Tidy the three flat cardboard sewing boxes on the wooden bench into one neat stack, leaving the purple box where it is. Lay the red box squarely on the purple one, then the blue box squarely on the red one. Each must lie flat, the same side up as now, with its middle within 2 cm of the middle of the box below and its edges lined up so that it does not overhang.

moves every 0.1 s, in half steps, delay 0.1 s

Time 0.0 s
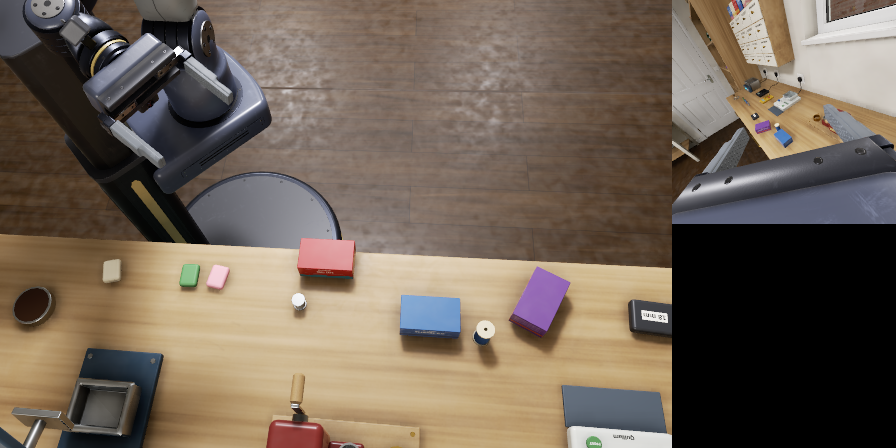C562 R448631354577525442440498420110e413590468

hold
R503516498501500506500
R506540491504500518500
R510572486505498535500
R514600484505494551500
R515612486503488562500
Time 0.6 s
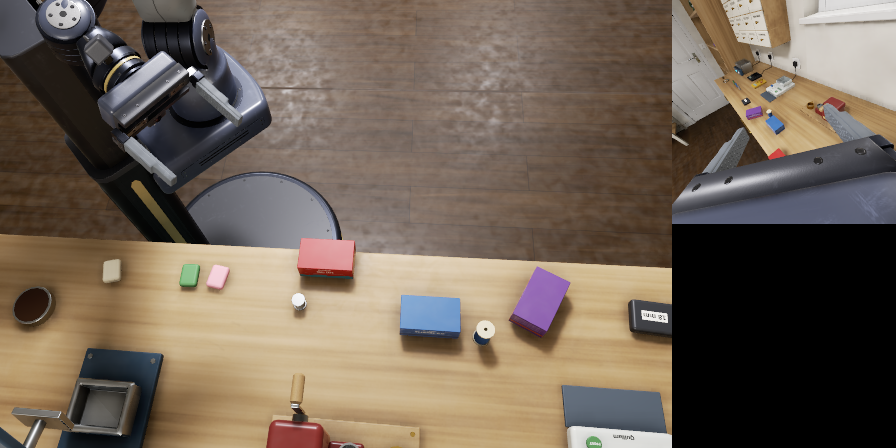C562 R450646352570545445444486418110e411589463

R516606488498484565500
R518594491491478565500
R521584496487472562500
R527574498485466559500
R532566499484462557500
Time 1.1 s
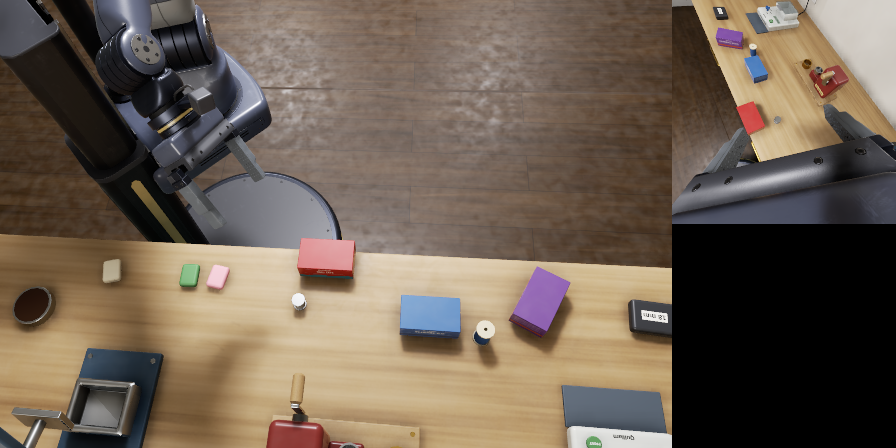C562 R455671350545575452482455413110e410588450

R536560501481458554500
R539556506480454552500
R541552510482450551500
R545550512482448551500
R545550512481448549500
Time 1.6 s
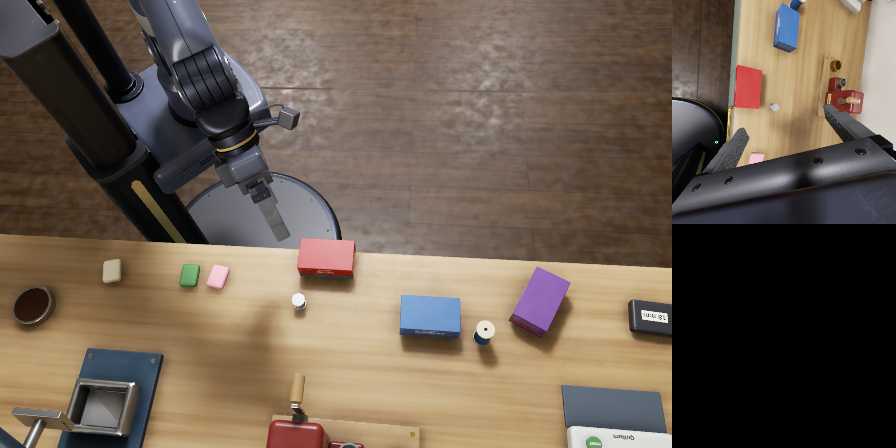C562 R466686351526585454544447428110e416588438

R544550515483448548500
R540550515484452547500
R536552516484452547500
R530554514484454550500
R523552511483458548500
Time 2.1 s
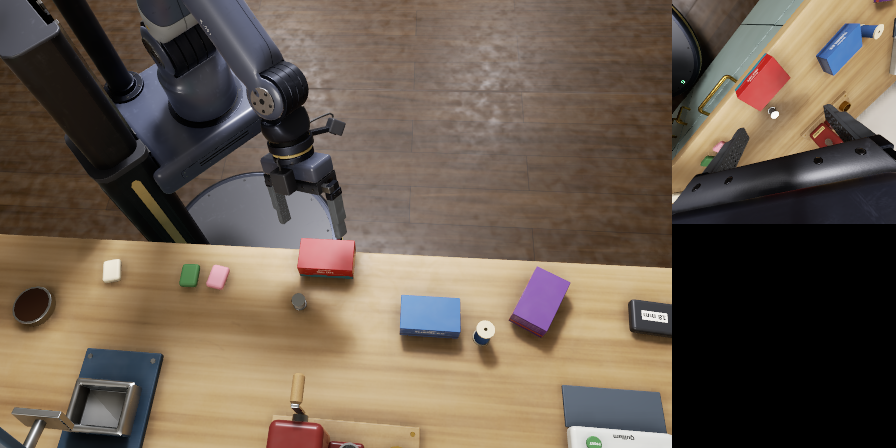C562 R477700355509586449590471467110e429592428

R518550506484464543500
R508546502487472536500
R502536499489482528500
R499524498493490516500
R496514498496496509500
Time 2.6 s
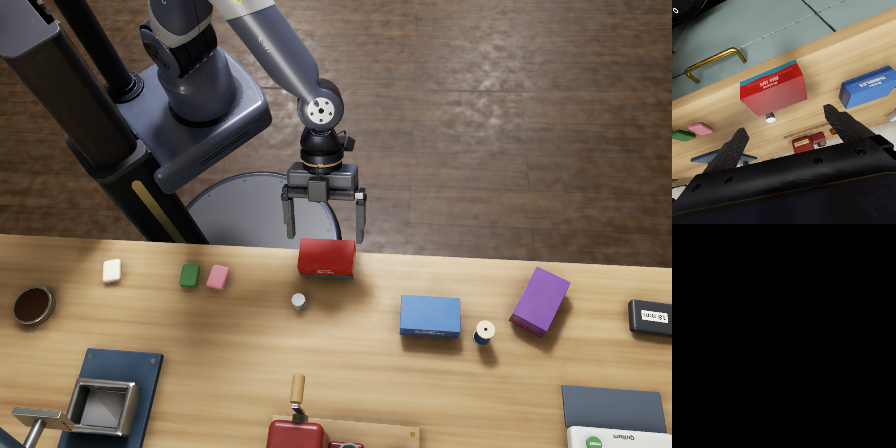C562 R479712355496580441600498491110e442597422

hold
hold
R498500501500498500500
hold
R500504500
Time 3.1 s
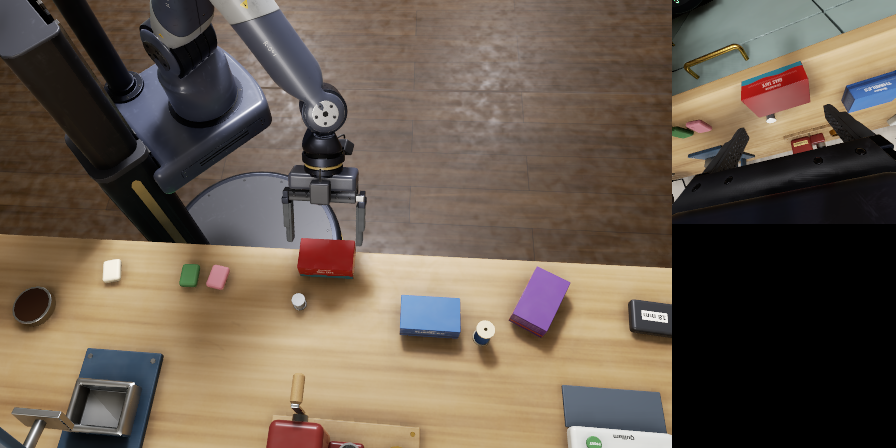C562 R479712355495580440600500492110e442598421

R500516500
R500532500
R499546494
R498552489
R500544488500498500500
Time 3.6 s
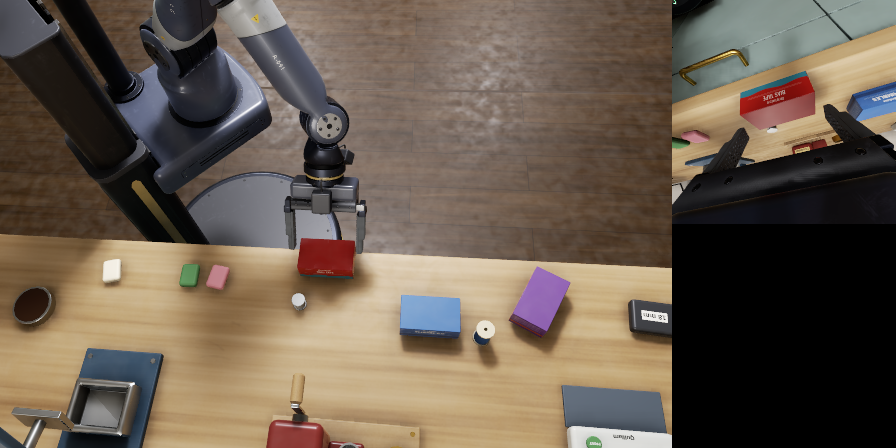C562 R479722354495580440600500492110e448602416

R499532491
R499522494
R499516498500500500488
R500510500
hold
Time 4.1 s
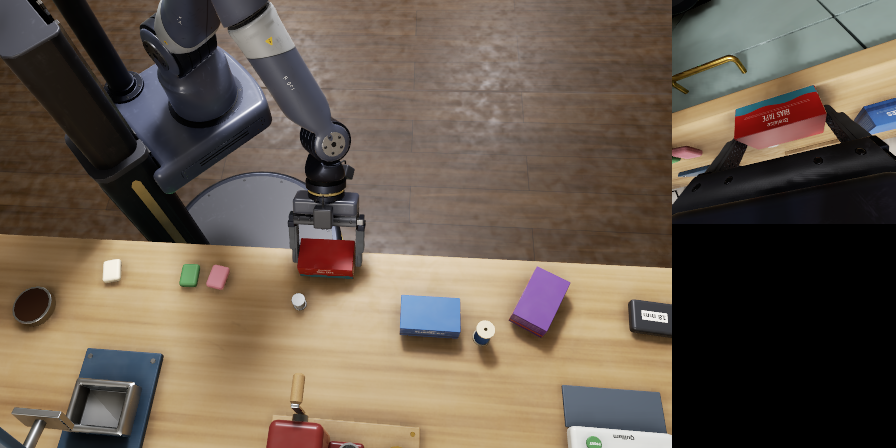C562 R479728352496580440600500493100e452606412

R500500500500500500497
hold
hold
R506478499500500500496
R517456497500498500500
R543442490500488500500
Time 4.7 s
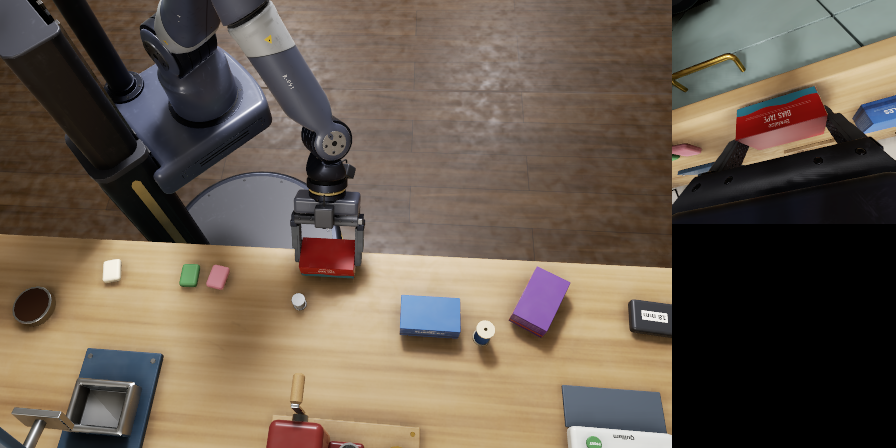C562 R481724351496580440600500494098e450604414

R572442484500478500506
R593450480500470500500
R604460478499464498500
R604472478499462498500
R600480478500462500500
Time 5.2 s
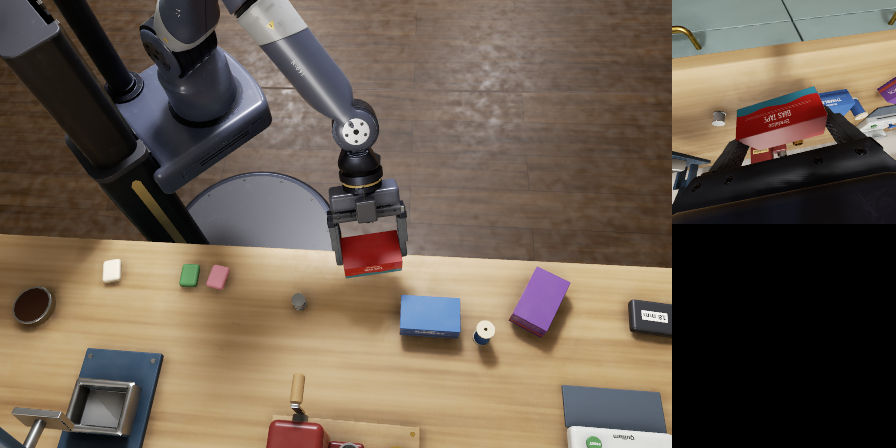C562 R505712346513580441598500521098e451604416

R598484480500462500500
R592486481500464500500
R582490485499468498500
R580492486499468498500
R579492487500470500500
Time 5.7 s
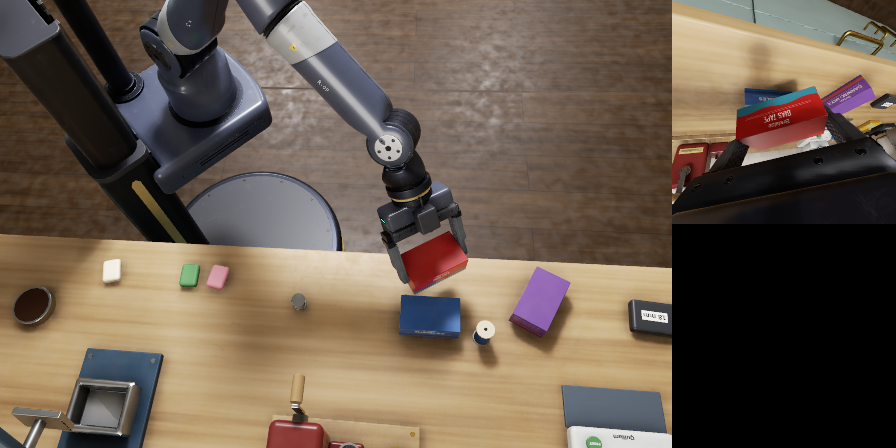C562 R530709340531580448586500551098e458610411

R576494486500470500500
R579496487500470500500
R580496486499470498500
R589498485499468498500
R593500483500466500500
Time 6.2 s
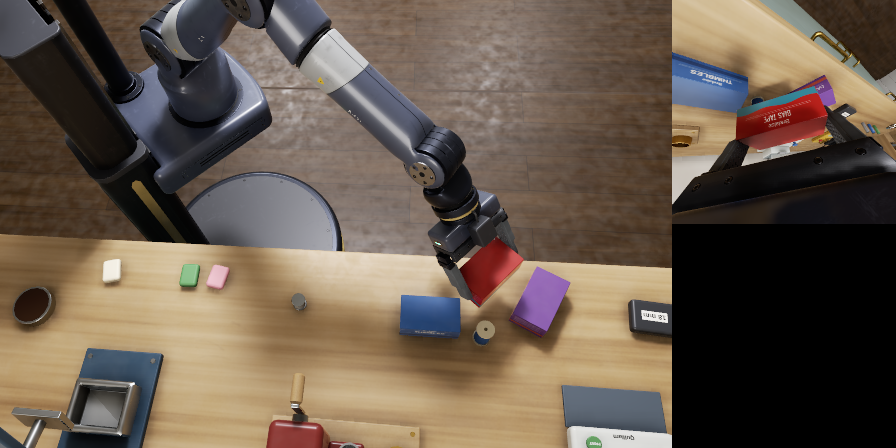C562 R552708336544580459568500573098e467622404

R589502485500468500500
R577500488499474498500
R555500490499484498500
R532500494499492498500
R513498499
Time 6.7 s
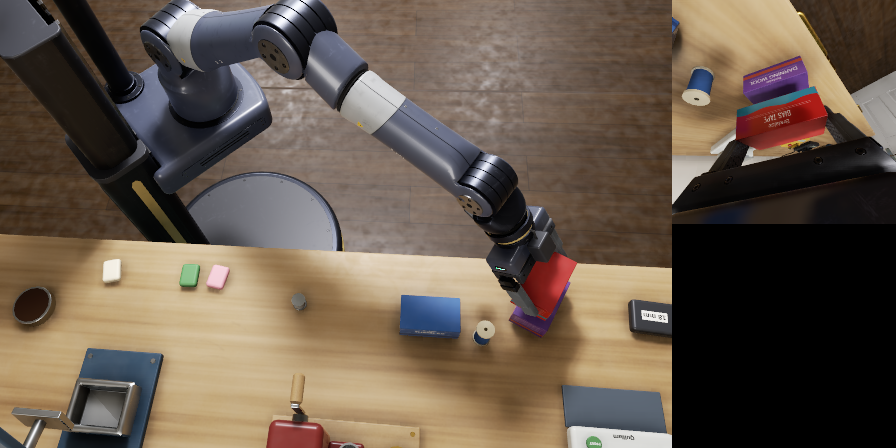C562 R571709332551580469553500585098e475638398

hold
hold
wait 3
R497496502
hold
hold
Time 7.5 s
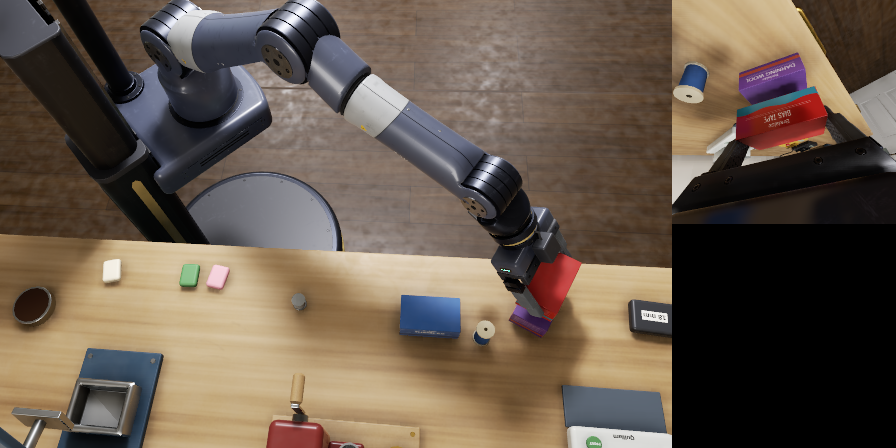C562 R571709332551580469552500585098e475638398

hold
R501514497
R504528495
R504532495
R500524500
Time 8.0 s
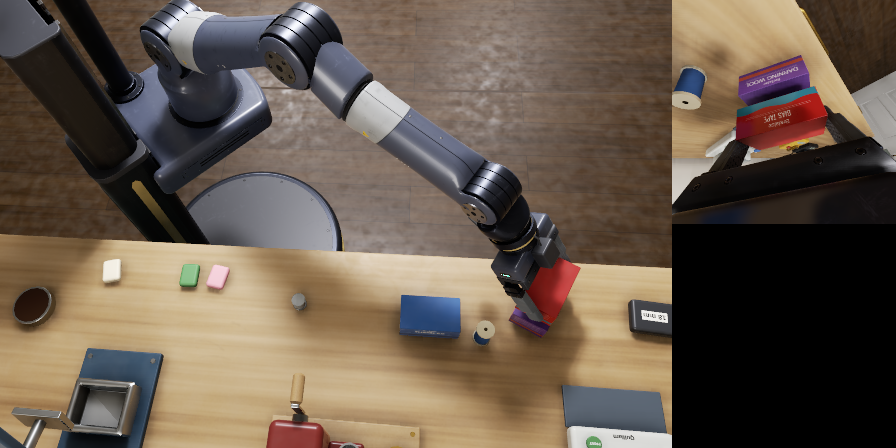C562 R572714331551580469552500585098e477641397

R498520501
R498518501
hold
R498502501500500500512
hold
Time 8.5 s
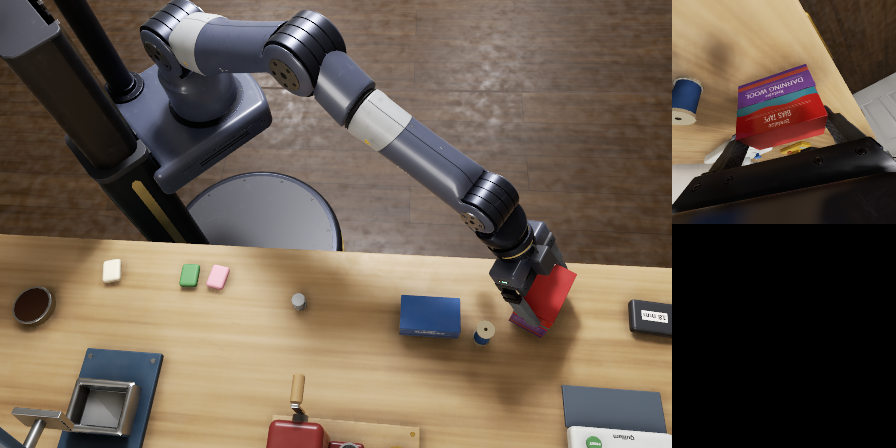C562 R572718331551580469552500585100e477643397

hold
hold
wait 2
R493476507
R485452509500502500500
R476434510500512500500
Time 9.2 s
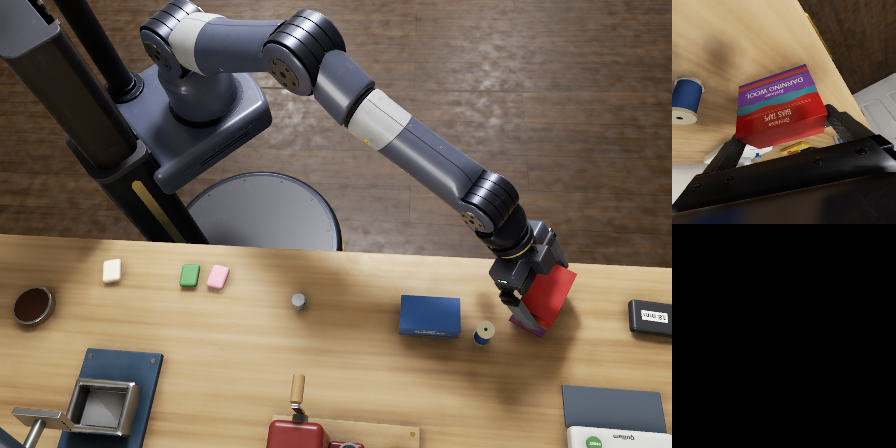C562 R571715332551580469552500585110e476639398

R469432510500522500500
R460440508500530500500
R449452505500536500500
R443468502500538500500
R440480502501538502500
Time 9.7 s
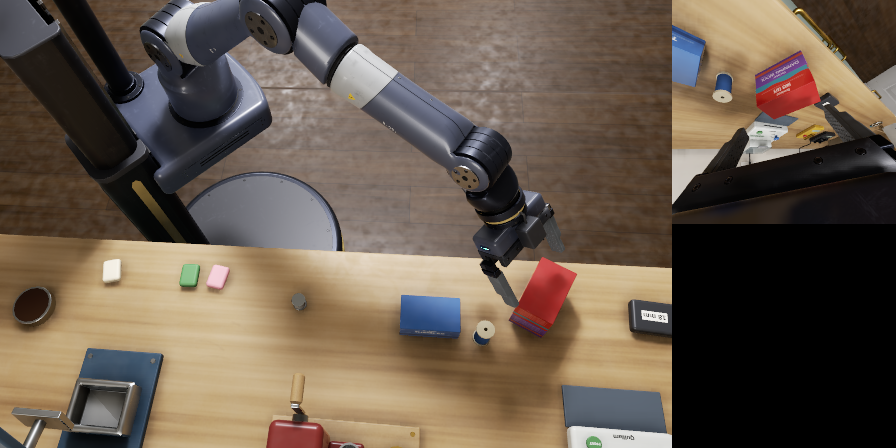C562 R560700333542580457572500569110e470624405

R436490499501538502500
R436494499498538501500
R436500499498538501500
R436506499500538500500
R437514497500538500500
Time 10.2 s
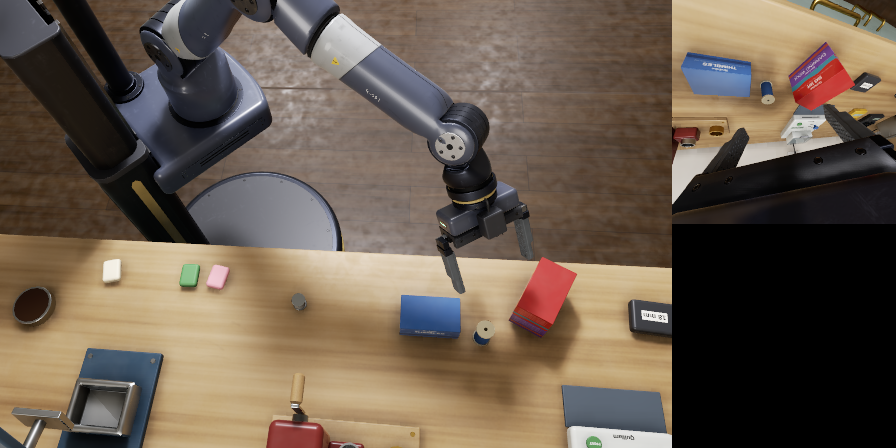C562 R544698333524580445592500540110e465617409

R437518494500538500500
R440528495500538500500
R444534493500538500500
R456540490500534500500
R468542489500530500500
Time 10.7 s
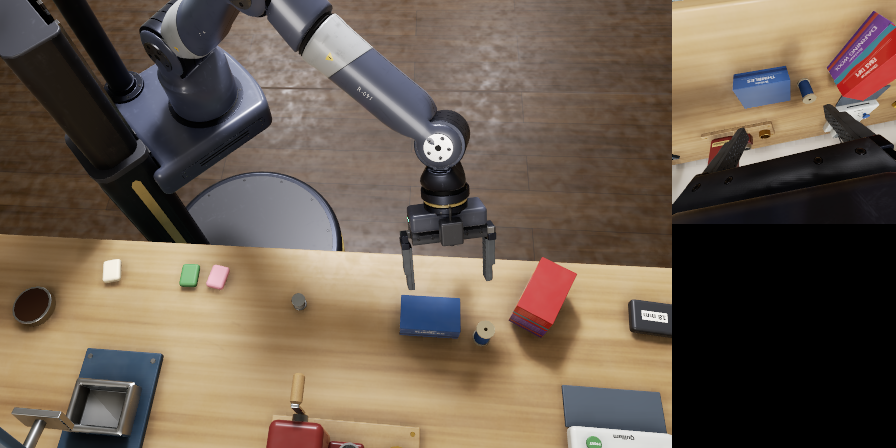C562 R528706331504580440600500505110e466618408

R480536491500520500500
R490526495500510500500
R494514499
hold
hold
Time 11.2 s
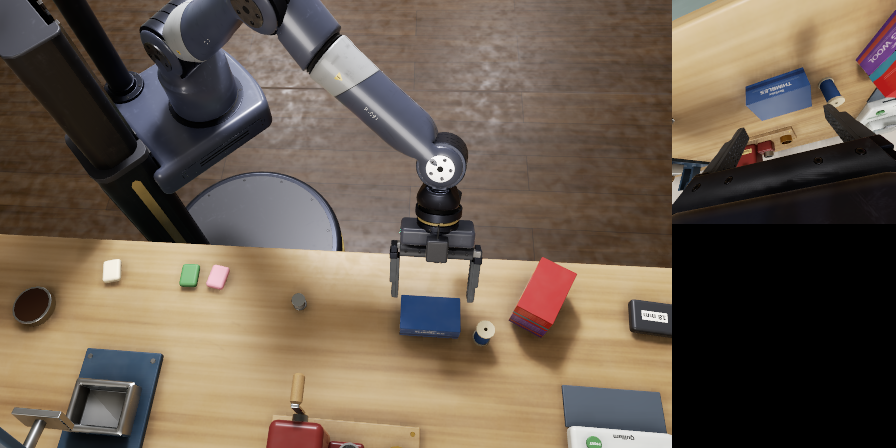C562 R524713329496580440600500492110e468622406

hold
R499522494
R499546487
R498556482
R499552484
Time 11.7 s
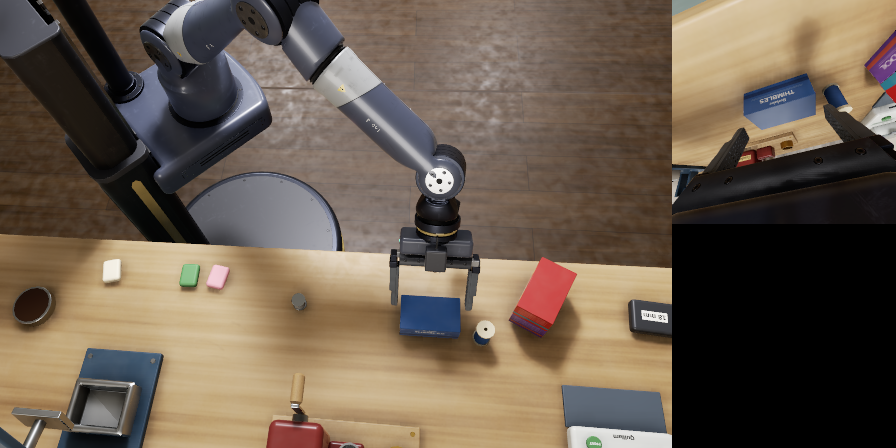C562 R524721327496580440600500493110e470626403

R498542489
R499526494500500500487
R498512497
R498504501
hold
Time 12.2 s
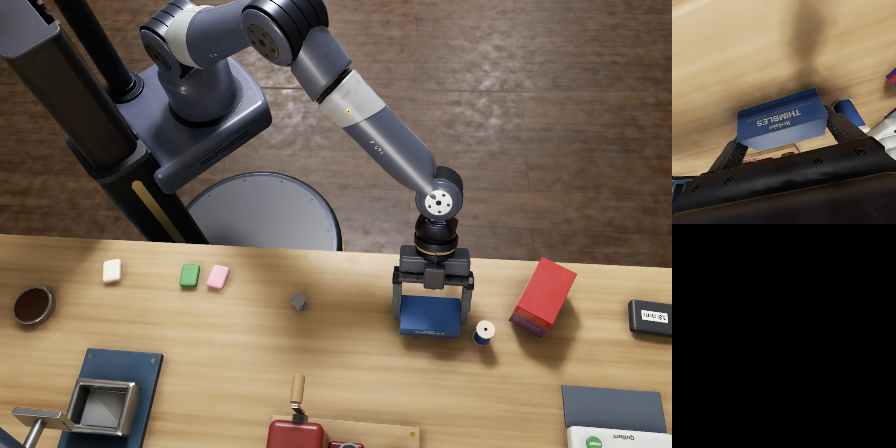C562 R524728325496580440600500493099e472631400

hold
R498500501
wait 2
R501476502500500500496
R504450502500498500500
R511428503500490500500
R519422505500482500500
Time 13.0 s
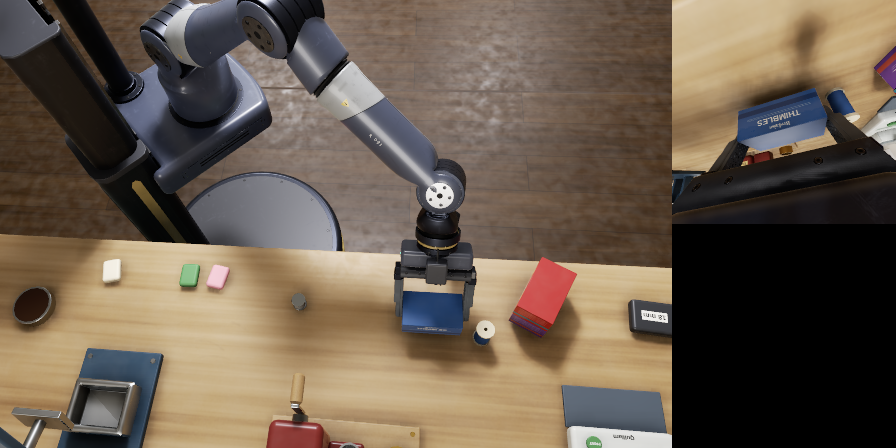C562 R525720325497580440600500496098e470626402

R528428504500474500506
R534442505500466500500
R539454506499462498500
R545460508499462498500
R547466508500462500500
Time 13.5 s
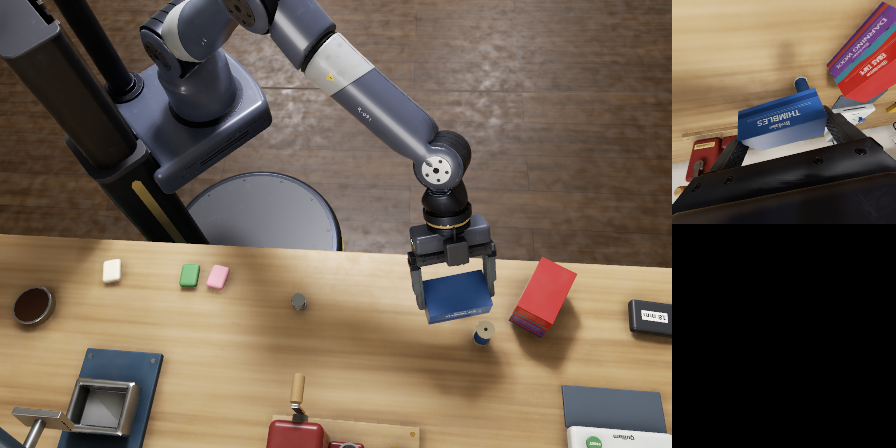C562 R535705326516580442596500527098e465620405

R549470507500462500500
R552476508499462498500
R553480510500462500500
R554484511500462500500
R555488513500462500500
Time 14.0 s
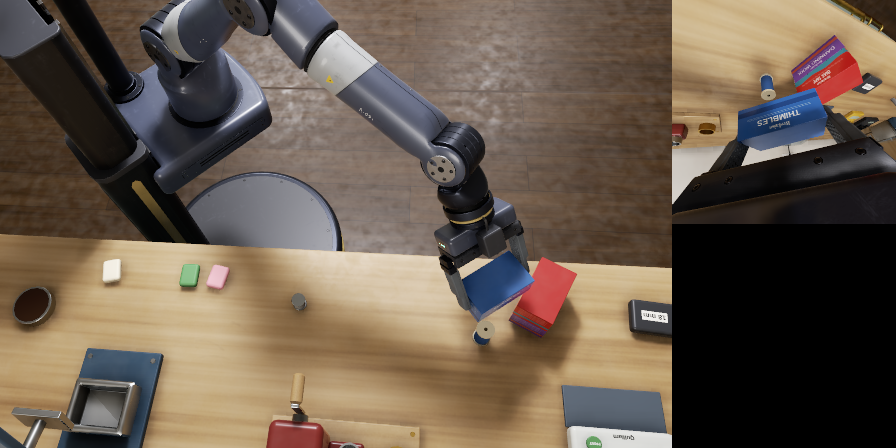C562 R550699328535580451581500559098e466621404

R557492512499462498500
R558494511499462498500
R554498511500464500500
R550500512500468500500
R540502511499478498500
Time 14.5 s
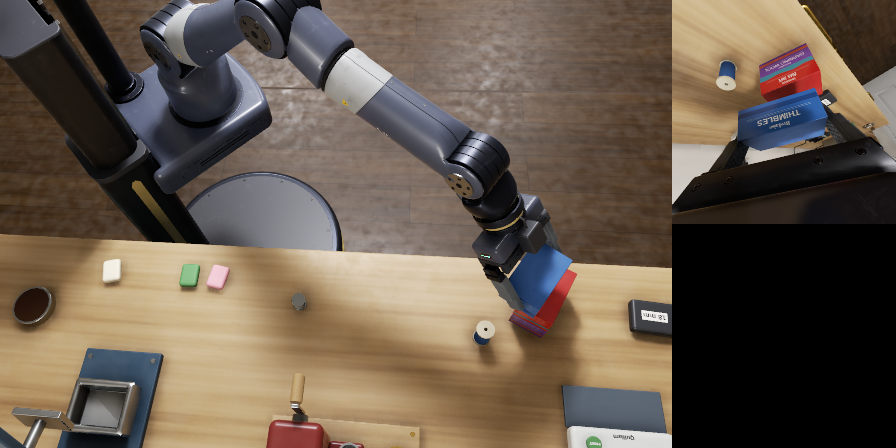C562 R565698331549580466557500582098e471630400

R526502508499488498500
R512500504
hold
R498498501500500500500
hold
R498500501
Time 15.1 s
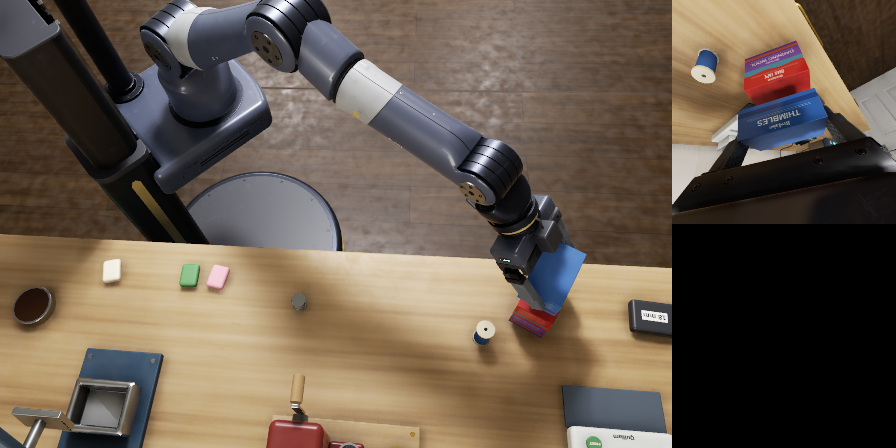C562 R569699331551580468553500585098e473633399

R506512501
R513526502
R511532503
R504528502
R498522501
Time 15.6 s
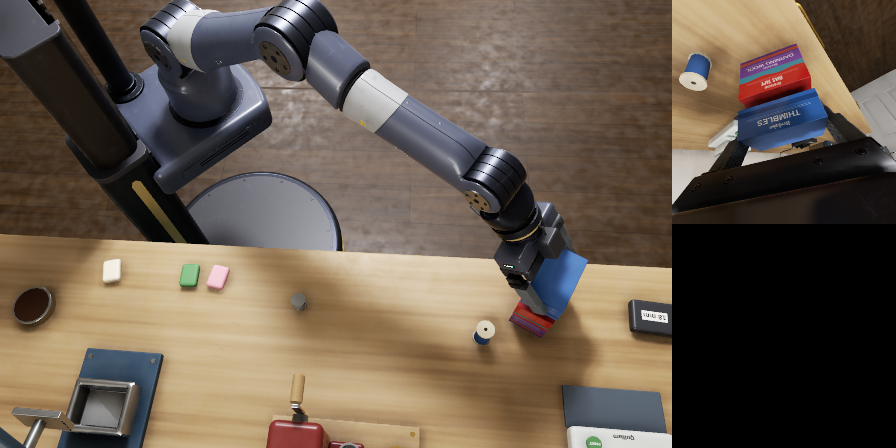C562 R571705331551580468553500585098e475637398

R498518501
R498510501
R498504501500500500512
hold
hold
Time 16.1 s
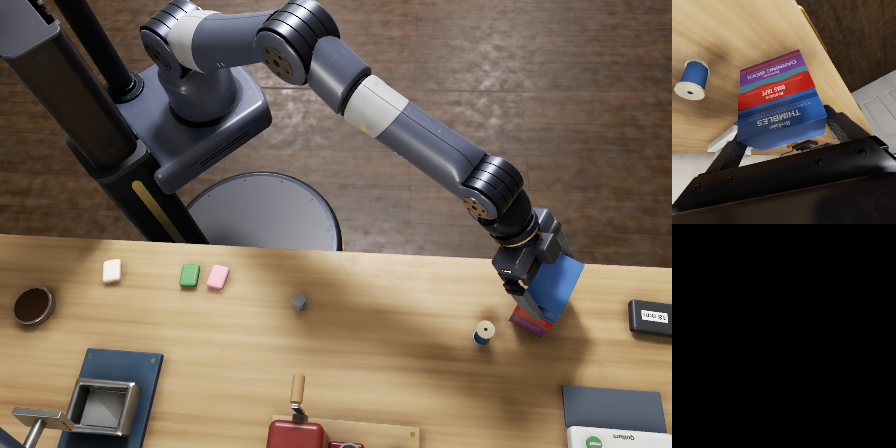C562 R571709331551580468553500585110e476638398

hold
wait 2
R493474507
R486448511
R477422516
R469410519
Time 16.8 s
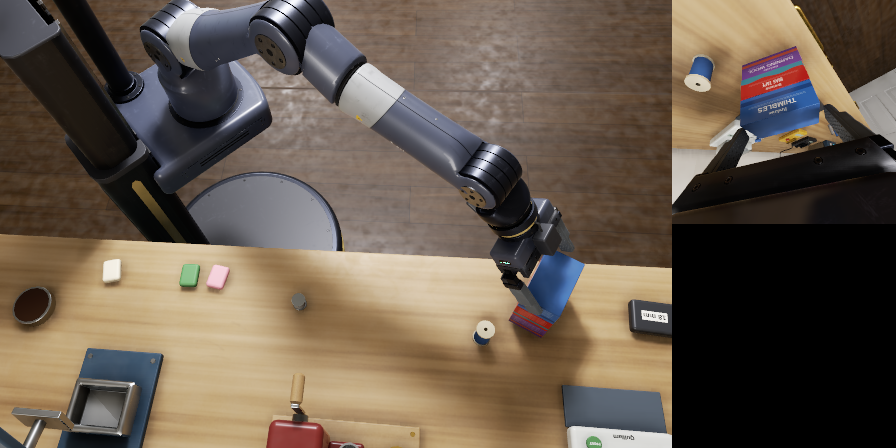C562 R569699333551580468553500585110e472631400

R461410524
R459422528
R465446524
R476470517
R487486510
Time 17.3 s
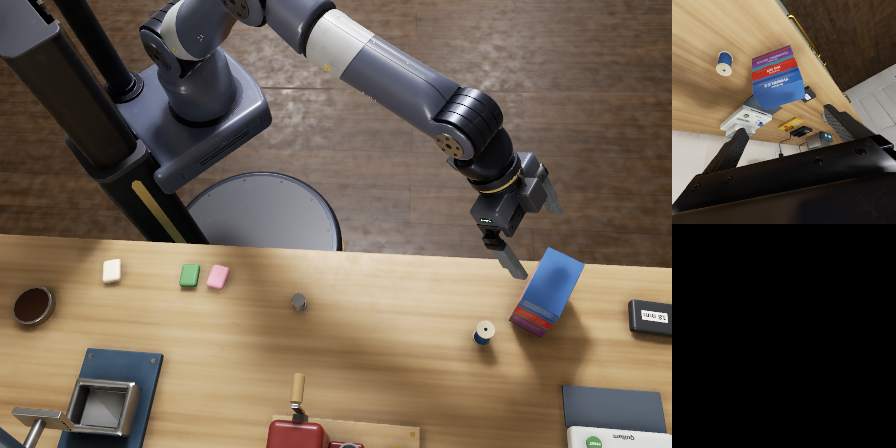C562 R560682339551580468553500585110e463617407

hold
R498500501
hold
hold
hold
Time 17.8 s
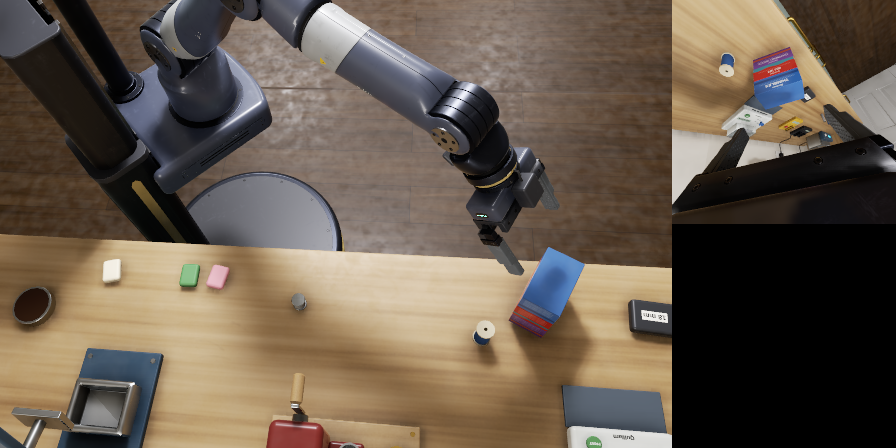C562 R559681339551580468553500585110e463616407

hold
hold
hold
hold
hold
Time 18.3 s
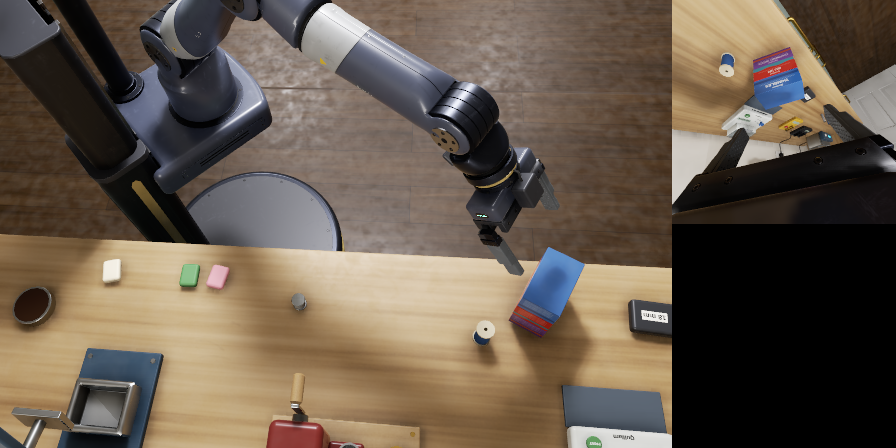C562 R559681339551580468553500585110e463616407

done
